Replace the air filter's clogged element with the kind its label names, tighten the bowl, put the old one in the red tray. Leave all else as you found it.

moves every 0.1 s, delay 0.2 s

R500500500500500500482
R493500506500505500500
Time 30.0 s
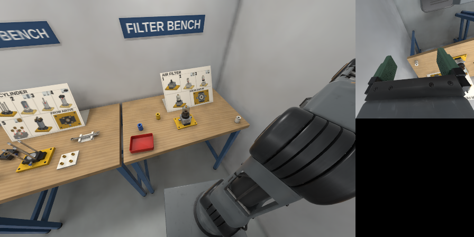C546 R611585318500600500401500485094e542537269

R482500514500512500500
R469501524500520500500
R459502532500527500500
R454502537501532500500
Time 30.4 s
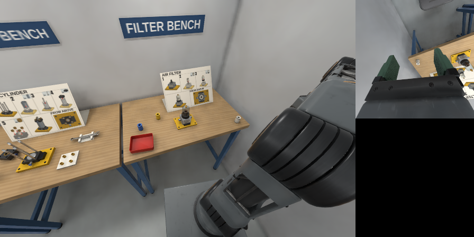C546 R604586323500600499400500502076e540537268

R452503539501533501500
R452504538501532501500
R452505539500533501500
R452506538500533501500
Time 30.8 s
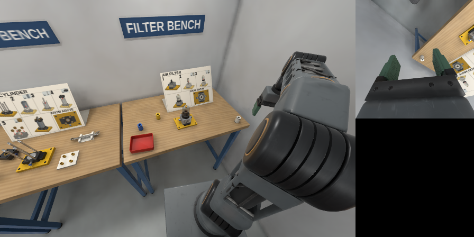C546 R584587340500600500412500548076e537537268

R452507538501533501500
R453508538501532501500
R453508538501532501500
R452510539500533501500
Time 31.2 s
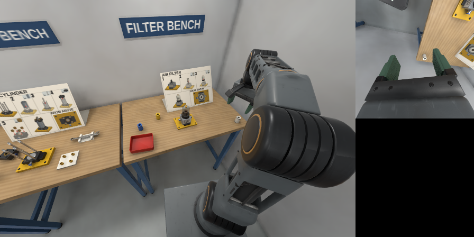C546 R563590356500600500445500583076e538538275

R452512539500533500500
R453514538501533500500
R453516538501533501500
R454518537501533501500
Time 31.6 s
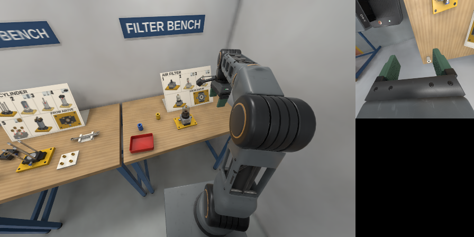C546 R543595372501600499491501600076e537540287

R455522537501533501500
R457527535501533501500
R460533533500532501500
R467541528500527501500
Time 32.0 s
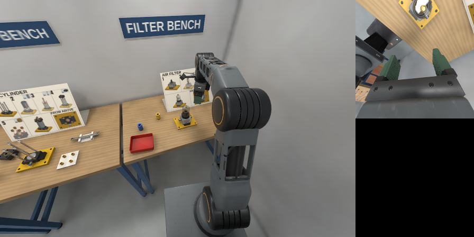C546 R525602386500600500534500594076e533545299

R475550521501519500500
R486547512501510500500
R495538505
R500525501500501501500
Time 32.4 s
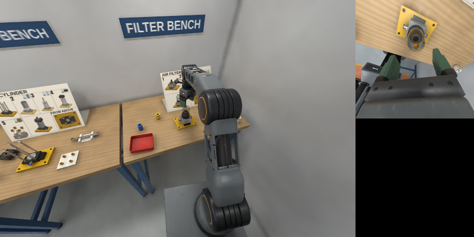C546 R512623396500600500564500576076e527556314

R501510500
hold
hold
R501502501
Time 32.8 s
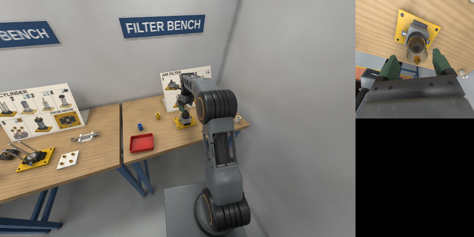C546 R512629397500600500565501576076e526557316

R502512502
R503523504
R502525503
R501520501
R500510500
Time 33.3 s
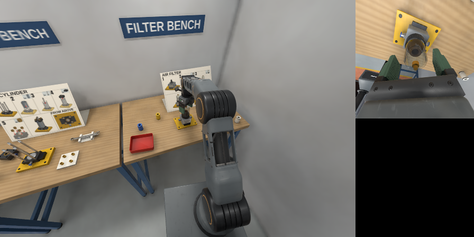C546 R513634397500600500565501576076e526559317

R500503500
hold
hold
R500500500500500500460
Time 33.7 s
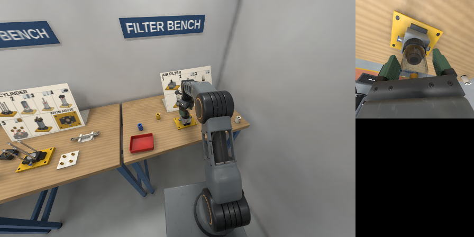C546 R513640398500600500565500576076e526560319

R500500500500500500460
R500500500500500500460
hold
R500500500500500500460
R500500500500500500460
R500500500500500500460
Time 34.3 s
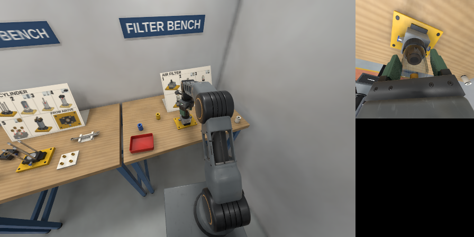C546 R513640398500600500565500576057e526560319

R501500500500500500490
R501500500501496500490
R501500500501477499490
R501500500500457499500
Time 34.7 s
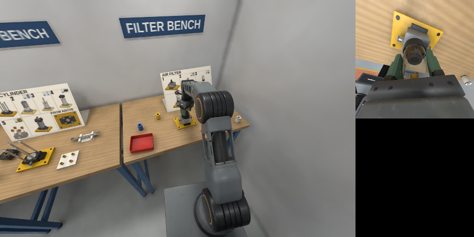C546 R513640397500600500565501576051e526560319

R500500500500446499500
R500500500501445499500
R500500500501445499500
R500500500501445499500
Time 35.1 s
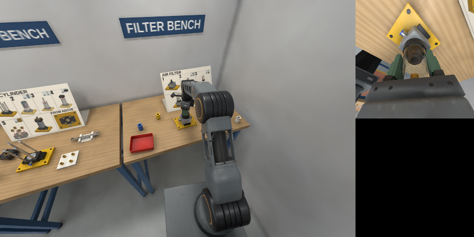C546 R513640398500600500518501598050e526560319

R500500499501445500500
R501500499501445500500
R501500499501446500500
R501500499501445500500
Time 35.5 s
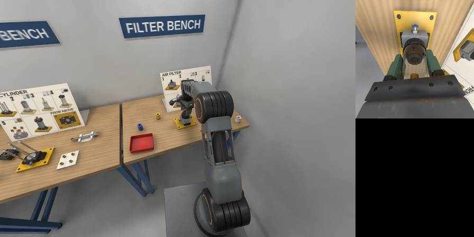C546 R513640398500600499433500574050e526560319

R501500499501445500500
R501500499500446500500
R501500498500446500500
R501500498500446500500
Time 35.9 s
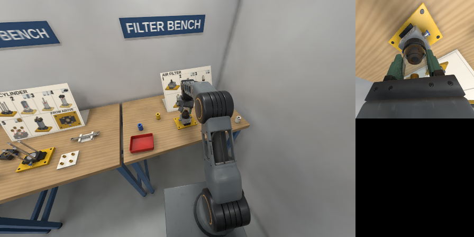C546 R513640398500600500401500511050e526560319

R501500498500446500500
R502500499500445500500
R502500499500446500500
R502500499500446499500
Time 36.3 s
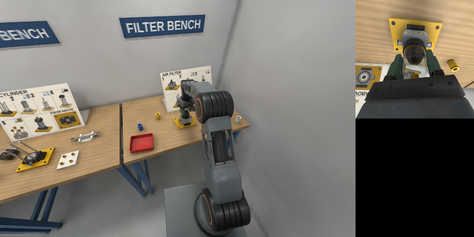C546 R513640398500600500424500435050e526560319

R502500499500446499500
R502500499501446499500
R502500499501445499500
R502500500501445499500
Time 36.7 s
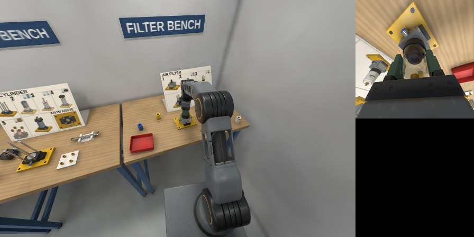C546 R513639398500600499505500400050e526560319

R502500500501446500500
R502500500501449500500
R502500500501468500500
R502500500501489500500
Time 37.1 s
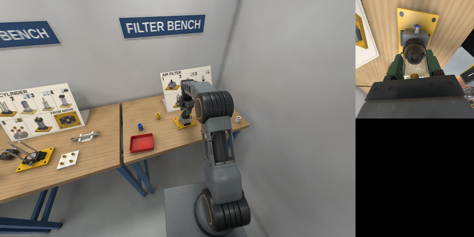C546 R513639397500600499576500435050e526560319

hold
hold
R501500500500500500500
hold
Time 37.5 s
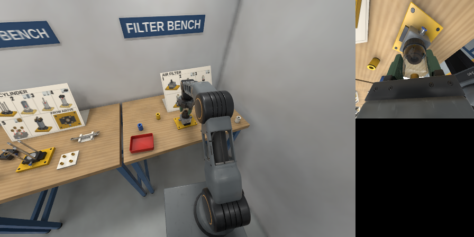C546 R512639397500600499587500451050e526560319

hold
hold
R500500500500500500500
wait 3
R501500500500500500514
R501500500500500500510
hold
R500500500
hold
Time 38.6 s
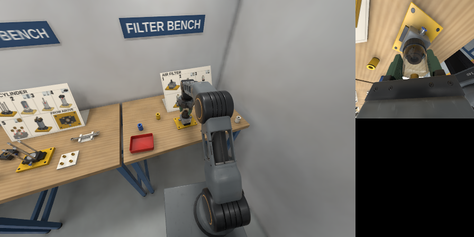C546 R513639397500600499587500451057e526560319

R500500500501515500500
R501500500501537500500
R501499500500551500500
R501500500500554500500
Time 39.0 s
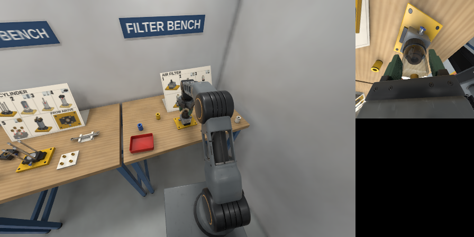C546 R513639397500600500572500430060e526560319

R501500500500554500500
R500500500500554501500
R500500500500555501500
R500500500500555500500
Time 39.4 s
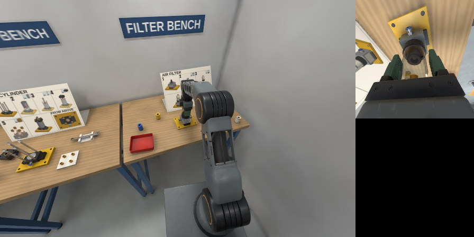C546 R513639397500600500510500400060e526560319

R500499500500555500500
R500499500500554500500
R500500500500555501500
R500500500500554501500
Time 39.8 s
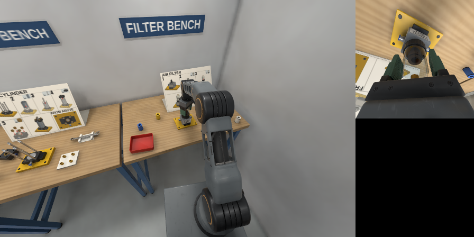C546 R513639397500600500426500433060e526560318

R500500500500555500500
R500500500500554500500
R500500500500554501500
R500500500500555501500
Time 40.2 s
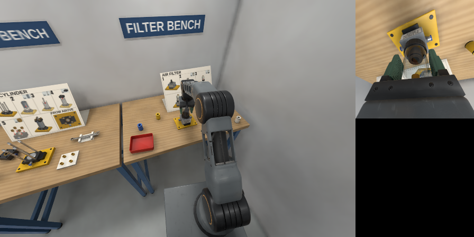C546 R513639397500600500400500507060e526560318

R500500500500555501500
R500500500500554500500
R500500500499554500500
R500500500500554501500
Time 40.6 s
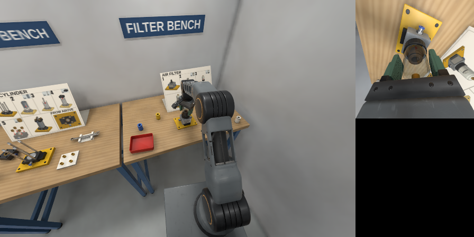C546 R513639397500600500437500578060e526560318

R500500500500555501500
R500499500500555500500
R500499500500554500500
R500500500500554500500
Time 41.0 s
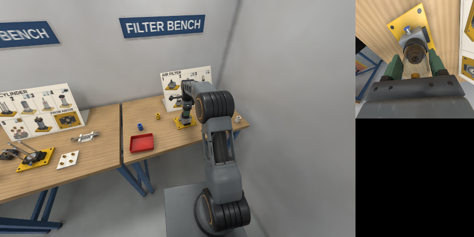C546 R513639397500600500514500599060e526560319

R500500500500541500500
R500500500500518500500
R500500500
hold
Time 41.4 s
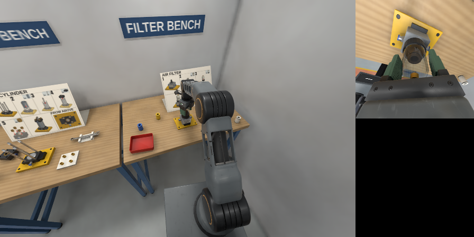C546 R513639397500600500565500576060e526560318

R500500500500500500460
R500500500500500500460
R500500500500500500460
R500500500500500500460
R500500500500500500490
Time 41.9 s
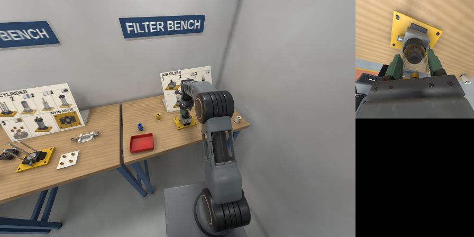C546 R513639397500600500565500576050e526560319

R500500500500500500490
R500500500500499500490
R500500500500486500500
R500500500500464500500
R500500500500450500500
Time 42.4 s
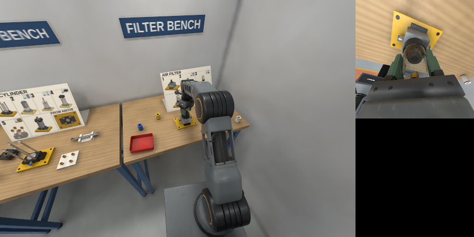C546 R513639397500600500559500581050e526560318

R500500500500446500500
R500500500500445500500
R500500500500445500500
R500500499500446499500
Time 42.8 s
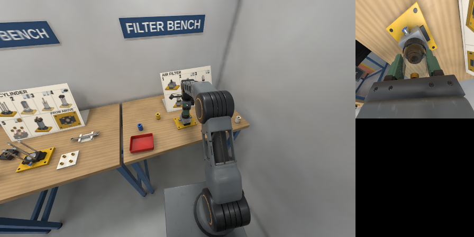C546 R513639398500600500485500599049e526560319

R500500499500446499500
R500500499500445499500
R500500499500446500500
R501500498500445499500
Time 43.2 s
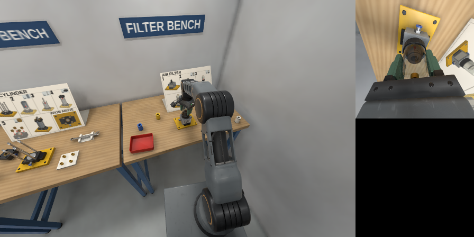C546 R513639398500600500418500557049e526560319

R501500498500445499500
R501500498500445499500
R501500498500446499500
R501500498500445499500
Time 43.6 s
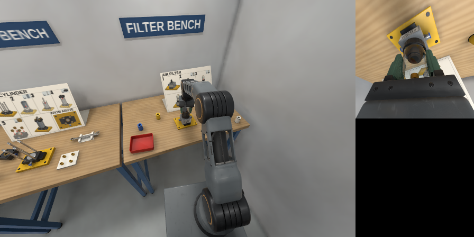C546 R513639398500600500402500479049e526560319

R502500498501445499500
R502500498501445499500
R502500499500446499500
R502500499500446499500
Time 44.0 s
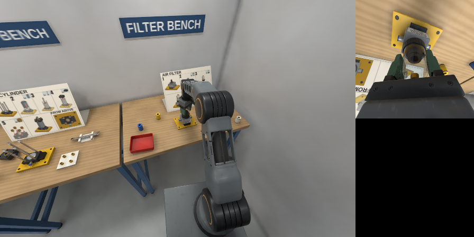C546 R513639398499600500449499414049e526560318

R502500499501445499500
R502500499501445499500
R502500499501445499500
R502500500501445499500
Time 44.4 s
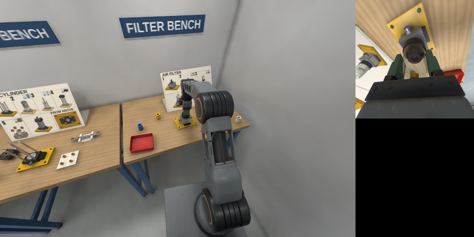C546 R512639397500600499517499401049e526560319

R502500500501446500500
R502500500501460500500
R502500500501481500500
hold
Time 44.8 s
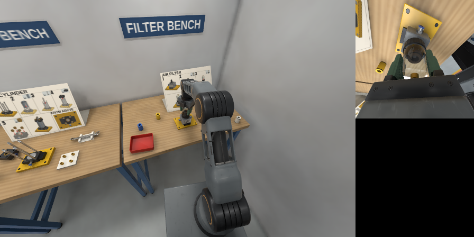C546 R513639397500600499582500443049e526560319

hold
R500500500500500500500
hold
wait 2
R501500500500500500514
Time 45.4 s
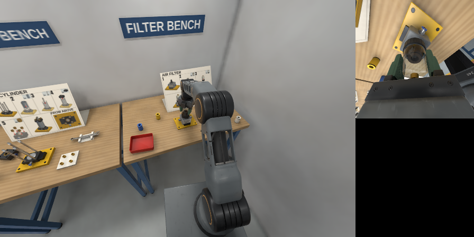C546 R512639397500600499587500451049e526560319

R501500500500500500511
hold
hold
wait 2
R500500500500503500500
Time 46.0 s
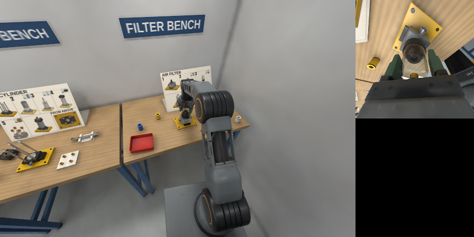C546 R513639397500600499587500451060e526560319

R500500500501522500500
R501500501501542500500
R501500500500552500500
R501500500499555501500
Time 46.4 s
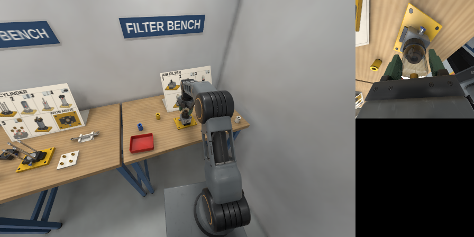C546 R513639397500600500574500433060e526559318

R500500500500555501500
R500500500500555500500
R500500500500554500500
R500500500500555500500
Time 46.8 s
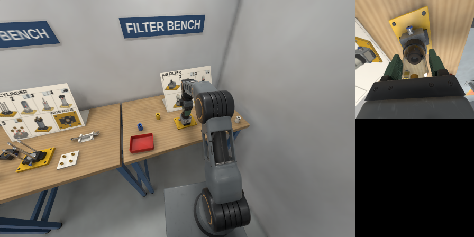C546 R513639398500600500503500400060e526560318

R500500500500554500500
R500500500500554501500
R500500500500554501500
R500500500500554500500
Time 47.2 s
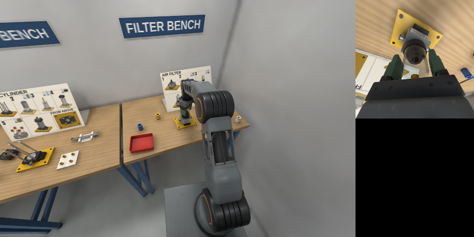C546 R513639398500600500429500430060e526560318

R500500500500554500500
R500500500500555501500
R500500500500554501500
R500500500500555501500
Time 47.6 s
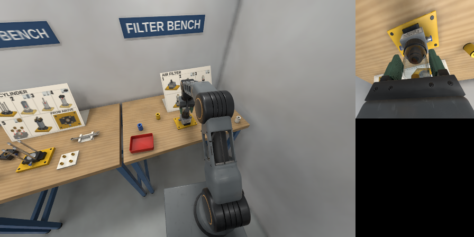C546 R513639397500600500400500503060e526560318

R500500500500555500500
R500499500500555500500
R500500500500554501500
R500500500500553501500
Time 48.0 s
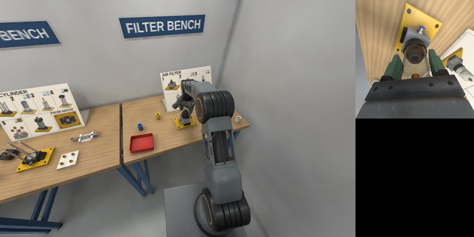C546 R513639398500600500435500576060e526560318

R501500500500555500500
R500500500500554500500
R500500500500555501500
R500500500500551501500
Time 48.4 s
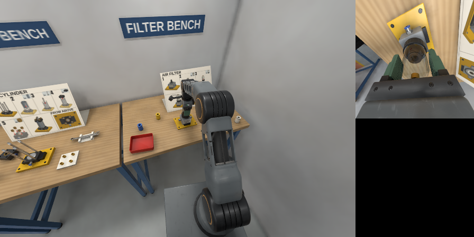C546 R513639398500600500510500599060e526560318

R500500500500534500500
hold
R500500500500502500500
hold
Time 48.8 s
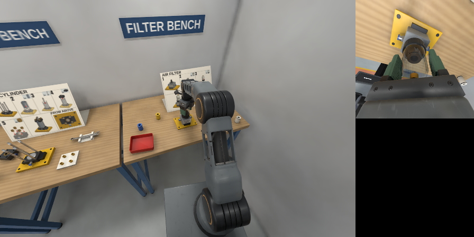C546 R513639398500600500565500576060e526560318

R500500500500500500460
R500500500500500500460
R500500500500500500460
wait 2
R500500500500500500460
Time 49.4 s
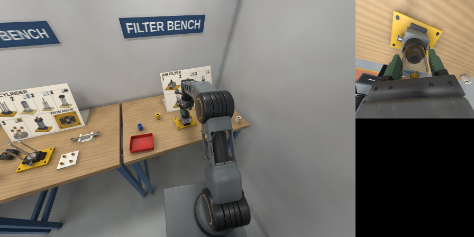C546 R513639397500600500565500576051e526560318

R500500500500497500490
R500499500500479500490
R500499500500458500490
R500499500500448500500
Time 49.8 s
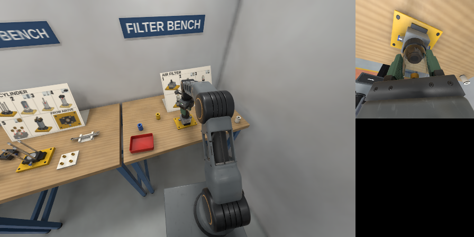C546 R513639397500600500555500583050e526560318

R500499500500446499500
R500499500500446499500
R500499500500445499500
R500499499500446500500
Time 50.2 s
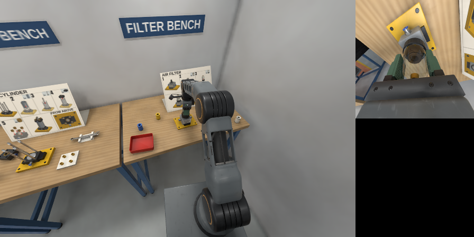C546 R513639398500600500479500598050e526560318

R500499499500446500500
R500500499501446500500
R501500499501445500500
R501500498501446500500
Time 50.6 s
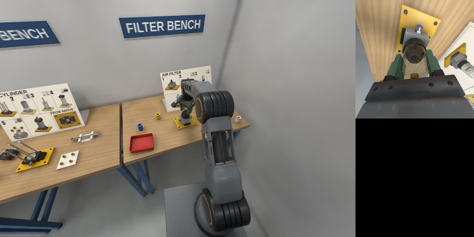C546 R513639398500600500414500552050e526560319

R501500498500445500500
R501500498500445500500
R501500498500446499500
R501500498500445499500
